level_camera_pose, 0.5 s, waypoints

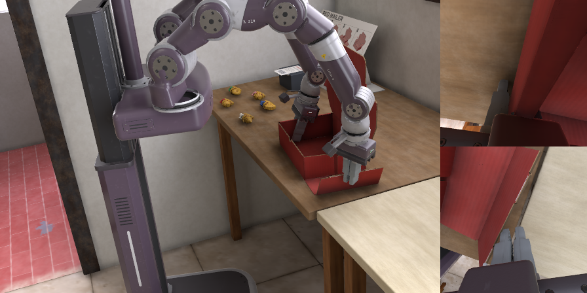R 263 683 1171, -4 98 17, 71 15 -69, 7. L 169 733 1566, -34 94 2, 16 7 -99, 16. Base. Camera 754, -5 43 90, 99 11 0
R566671543496598517571515431007 L542683642466594502516507401016 B500500500

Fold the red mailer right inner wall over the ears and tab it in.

R564676548485595527547531417009 L541685642463593503514509401013
